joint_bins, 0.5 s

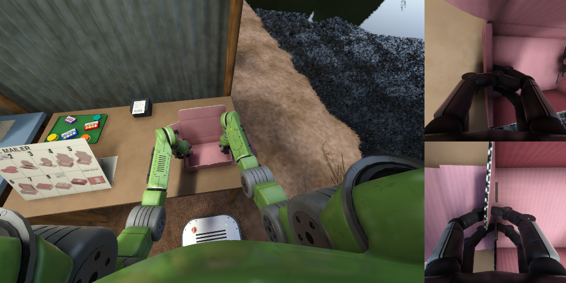R joints -5 5 36 50 139 120 52, 509 -158 18, -11 -1 -99, -4 100 0, 0, tips 18 -15 147, 18 -1 140, -18 7 145, -18 -7 145. L joints -10 -16 50 66 158 105 -112, 504 79 59, 18 -22 -96, 0 -98 22, 0, tips 18 0 141, 18 20 98, -18 -26 150, -18 0 140. Torso joints 765. Base. Camera 101 -10 817, 52 -7 -85, -14 -99 0

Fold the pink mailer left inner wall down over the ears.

128 128 128 128 128 128 128 0 128 128 128 128 128 128 128 128 128 128 128 128 109 132 132 121 93 137 142 0 128 128 128 128 129 129 128 128 128 128 128 128 128 128 128 128
